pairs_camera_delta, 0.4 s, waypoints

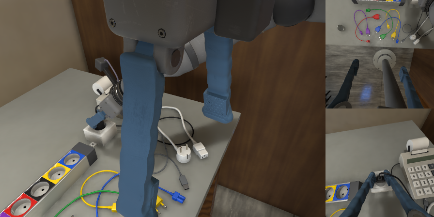R -186 27 677, -60 37 71, 46 -56 69, 25. L 21 38 219, 3 80 60, 58 -51 64, 124. Camera 1273, -3 -80 -60

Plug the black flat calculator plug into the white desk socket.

R: position x=+0 y=+5 z=+4 rotation rx=+0.0 ry=+0.1 rz=-0.1 grip=-25
